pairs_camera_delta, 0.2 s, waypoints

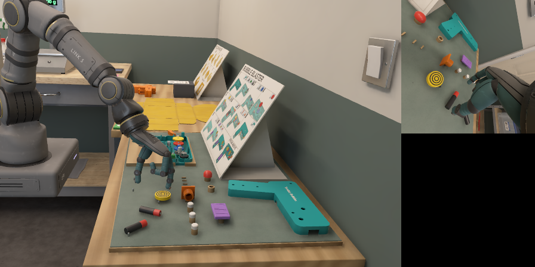R -105 106 838, -12 99 8, 95 14 -27, 41, tips 13 3 105, 13 76 106, 5 36 62. Base. Camera 442, 5 -95 -30

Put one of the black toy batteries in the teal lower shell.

position x=-4 y=+19 z=-21 rotation rx=-1.7 ry=+1.5 rz=+0.9 grip=-1 thumb thumb_x=+0 thumb_y=+0 thumb_z=+0 index index_x=+0 index_y=+0 index_z=+0 middle middle_x=+0 middle_y=+0 middle_z=-1 | base forward=+0 left=+0 turn_left=+0.0
